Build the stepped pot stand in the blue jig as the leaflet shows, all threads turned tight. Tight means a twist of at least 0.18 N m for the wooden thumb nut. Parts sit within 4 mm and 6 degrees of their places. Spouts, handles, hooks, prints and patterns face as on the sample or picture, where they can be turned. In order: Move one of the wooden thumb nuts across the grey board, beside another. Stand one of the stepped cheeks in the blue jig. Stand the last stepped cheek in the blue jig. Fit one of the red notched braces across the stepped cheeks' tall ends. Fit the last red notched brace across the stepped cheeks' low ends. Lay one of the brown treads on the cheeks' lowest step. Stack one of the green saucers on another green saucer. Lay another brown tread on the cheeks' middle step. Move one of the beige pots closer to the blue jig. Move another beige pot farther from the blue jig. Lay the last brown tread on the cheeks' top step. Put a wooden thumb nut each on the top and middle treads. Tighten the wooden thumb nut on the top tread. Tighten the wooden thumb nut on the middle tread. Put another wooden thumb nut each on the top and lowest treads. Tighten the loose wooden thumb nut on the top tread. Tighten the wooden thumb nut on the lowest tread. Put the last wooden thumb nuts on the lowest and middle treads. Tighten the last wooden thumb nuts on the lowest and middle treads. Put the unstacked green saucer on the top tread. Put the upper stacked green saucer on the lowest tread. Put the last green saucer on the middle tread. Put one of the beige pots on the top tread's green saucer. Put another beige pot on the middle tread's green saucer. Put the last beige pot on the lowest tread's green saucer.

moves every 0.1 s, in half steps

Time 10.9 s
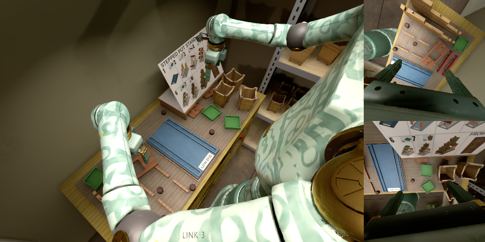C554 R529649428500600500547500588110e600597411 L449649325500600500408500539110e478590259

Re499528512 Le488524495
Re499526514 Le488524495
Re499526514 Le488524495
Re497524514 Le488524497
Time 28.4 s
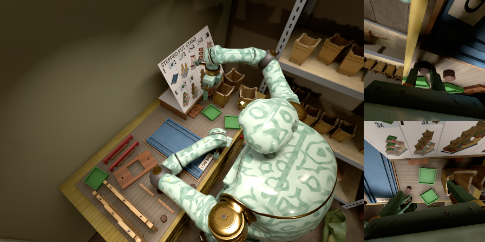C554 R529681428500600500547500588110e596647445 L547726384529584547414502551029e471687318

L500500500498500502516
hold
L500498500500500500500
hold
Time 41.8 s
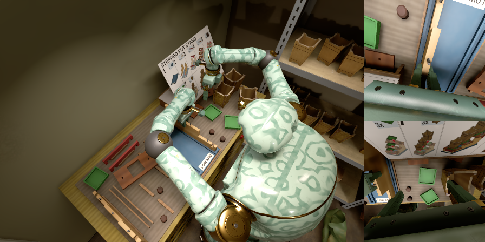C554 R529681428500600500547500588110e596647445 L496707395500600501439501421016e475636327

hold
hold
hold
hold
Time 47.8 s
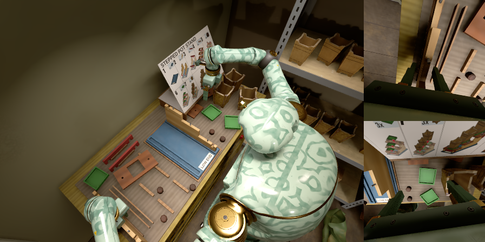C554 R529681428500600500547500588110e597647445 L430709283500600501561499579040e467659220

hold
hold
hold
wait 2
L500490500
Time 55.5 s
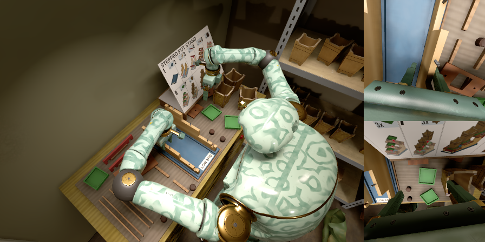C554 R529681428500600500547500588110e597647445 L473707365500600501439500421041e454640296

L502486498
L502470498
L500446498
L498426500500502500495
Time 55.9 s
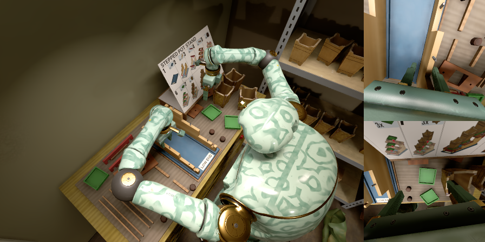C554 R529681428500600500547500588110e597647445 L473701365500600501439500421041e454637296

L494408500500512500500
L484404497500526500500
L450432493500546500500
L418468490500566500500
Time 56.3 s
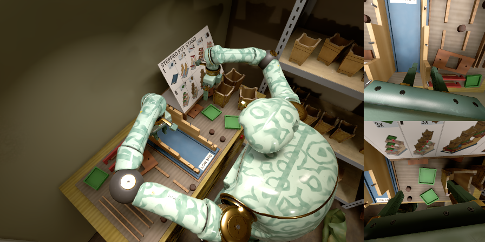C554 R529681428500600500547500588110e597647445 L466682365500600501421501439036e456629293

L400510489500574500500
L400536489500576500500
L402550489498576500500
L404556489500576502500
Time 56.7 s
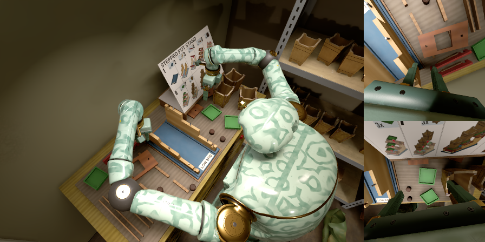C554 R529681428500600500547500588110e597647445 L445689362501600501401501490036e451642290

L406558489500574502500
L406558489500574502500
L408558489500574502500
L416558492502570502500
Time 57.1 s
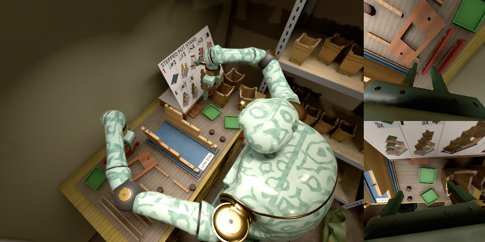C554 R529681428500600500547500588110e597647445 L428700360501600501407501537036e451655292

L436556493502552502500
L458550494500534502500
L476536497
L492518500
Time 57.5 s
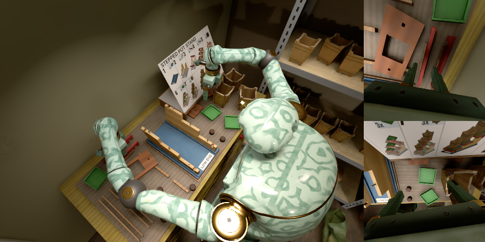C554 R529681428500600500547500588110e597647445 L417710359501600501421501561036e452662296

L498506500500500502500
L500502500
hold
hold
hold
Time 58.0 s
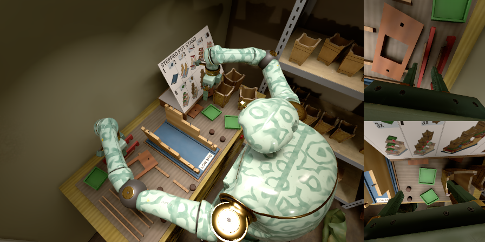C554 R529681428500600500547500588110e597647445 L417711359500600501421500561036e452663296

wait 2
L502504500
L502512500
L500530498502502502500
L500544498
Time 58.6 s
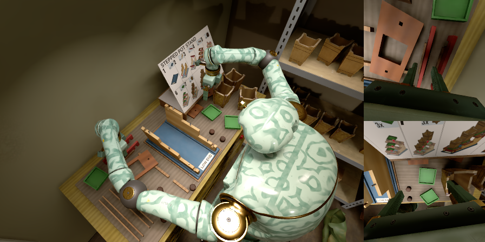C554 R529681428500600500547500588110e597647445 L417714359500600501421499561036e452665296

L500546500
L502538500
L502526500
L502516498
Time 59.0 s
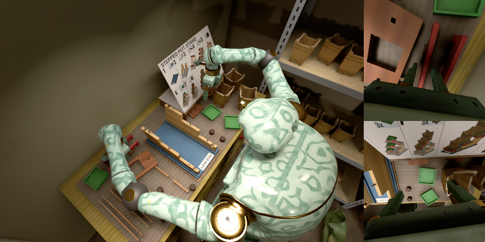C554 R529681428500600500547500588110e597647445 L417722359500600501421499561036e453669295

hold
L500500500
hold
L500498500500500500464
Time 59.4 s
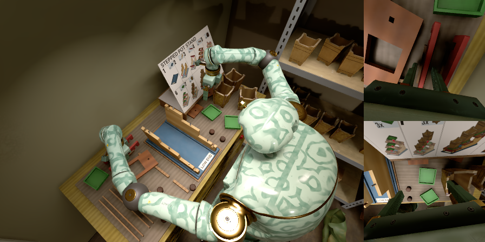C554 R529681428500600500547500588110e597647445 L417724359500600501421499561036e453670296

hold
hold
hold
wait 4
L502490498
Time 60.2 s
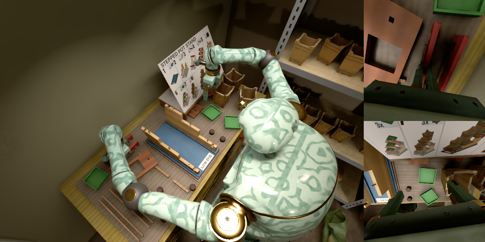C554 R529681428500600500547500588110e597647445 L417724359500600501421499561009e453670296

L502482498
L500470500
L500458500
L502440500
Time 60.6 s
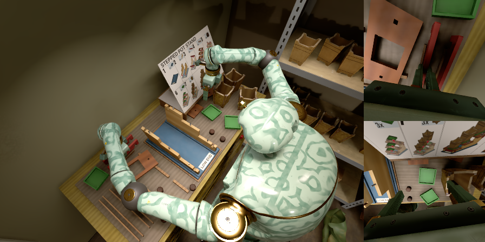C554 R529681428500600500547500588110e597647445 L417718359500600502421499561009e452667295

L502426498
L506410502
L512404507
L523404517
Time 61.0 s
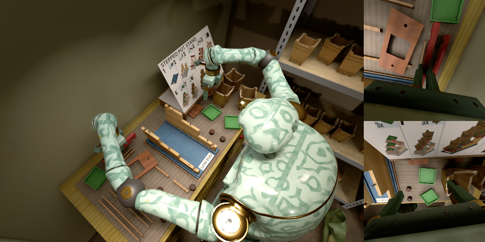C554 R529681428500600500547500588110e597647445 L418703360500600502421499561009e452658296

L533408526
L546418534
L558430543
L567446551
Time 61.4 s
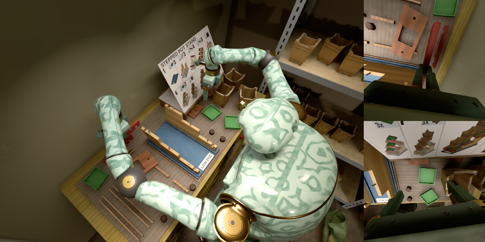C554 R529681428500600500547500588110e597647445 L426685366500600501421499561009e454647302

L573458556
L577466560
L577470560
L577476560
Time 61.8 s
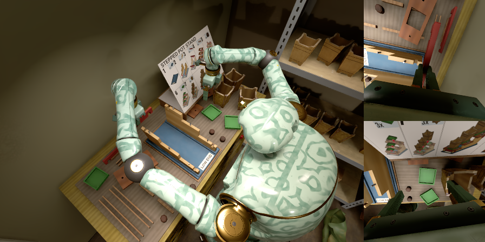C554 R529681428500600500547500588110e597647445 L443676380500600501421499561009e461641312

L579480562
L577490560
L573502556
L556520541
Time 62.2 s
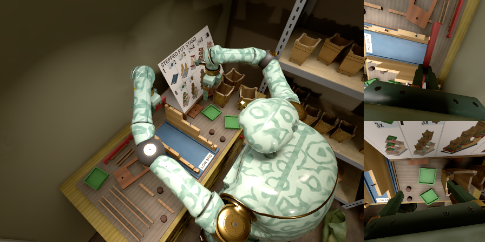C554 R529681428500600500547500588110e597647445 L459674392500600501421499561009e470638323

L535532526
L515530511
L504516502
hold
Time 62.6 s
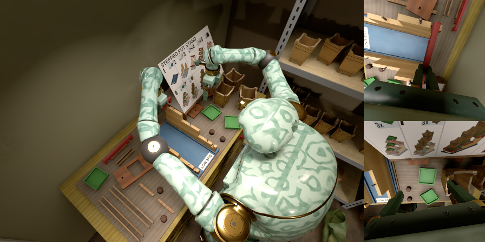C554 R529681428500600500547500588110e596647445 L464679396500600501421499561009e471641325

hold
hold
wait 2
L500502498500498500500
L500508498
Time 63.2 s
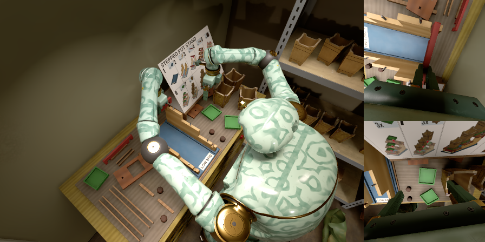C554 R529681428500600500547500588110e597647445 L464680396500600501421499561009e471642325

L500514498
L502516500498500500500
L502520500
L502522500
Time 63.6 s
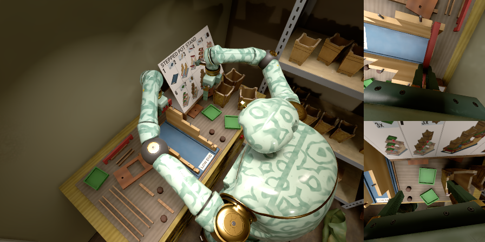C554 R529681428500600500547500588110e597647445 L464684396500600500421500561009e471644326

L500524498
L500526498
L500526498
L502526500
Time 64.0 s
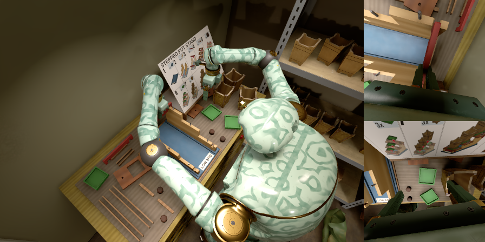C554 R529681428500600500547500588110e597647445 L463689396500600500421500561009e470647325

L502524500
L502524500
L500524498
hold
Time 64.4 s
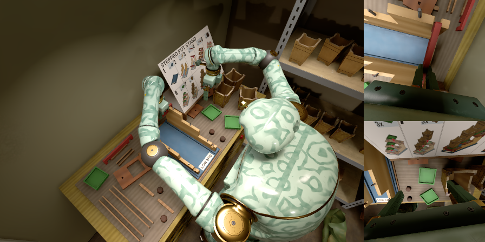C554 R529681428500600500547500588110e597647445 L464690396499600501421499561009e469648325

L500526498
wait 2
L500522498
L500516498
L500502498
L500486498
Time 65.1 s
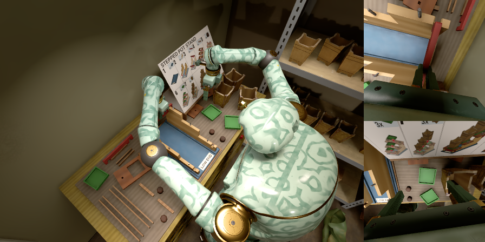C554 R529682428500600500547500588110e596647445 L464690396500600500421500561009e469648325

L500466498
L500452498
L500456498
L502468500
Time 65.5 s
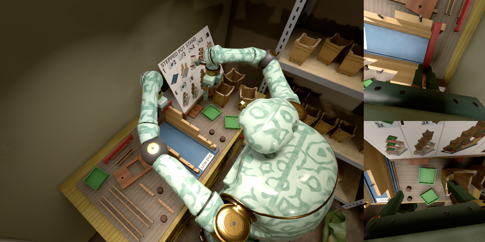C554 R529681428500600500547500588110e597647445 L464683396500600500421500561009e471644325

L502480500
L500490498
L500496498
hold
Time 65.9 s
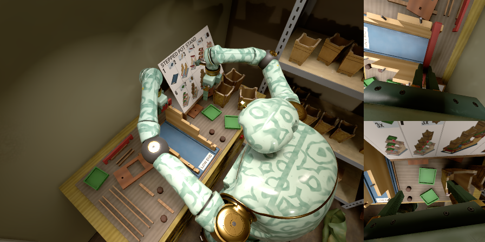C554 R529681428500600500547500588110e597647445 L464680396500600500421500561009e471642326

hold
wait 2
L500502500502500498500
L500508500
L500514500502498498500
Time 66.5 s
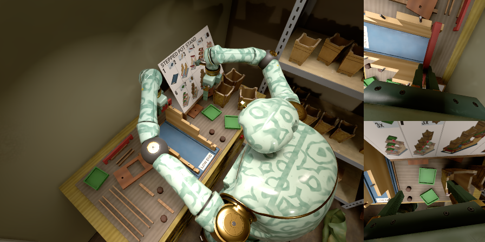C554 R529681428500600500547500588110e597647445 L464682396501600501421500561009e471643325

L502516500504498498500
L502520500
L500522498
L500524498
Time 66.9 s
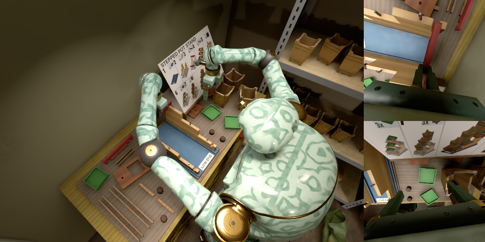C554 R529681428500600500547500588110e597647445 L464686396502600503420500560009e469646324

L502526498
L500526500
L502526500
L500522498
